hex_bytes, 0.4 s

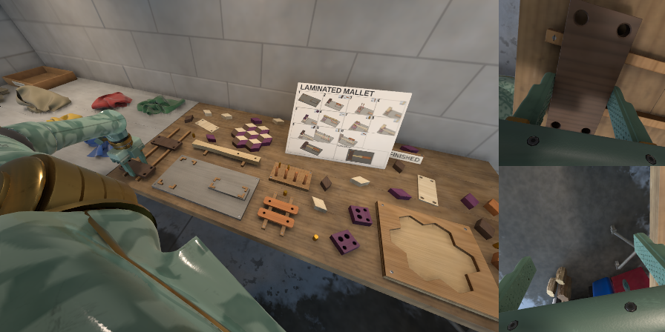R 515 409 -128, 0 100 0, 36 0 93, 110. L -455 529 500, -1 100 -1, 34 1 94, 58. Base. Camera 554, 0 72 69, 100 0 0

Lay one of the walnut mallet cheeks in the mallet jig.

8008008008008008000007FF80073E80080080090E800800800
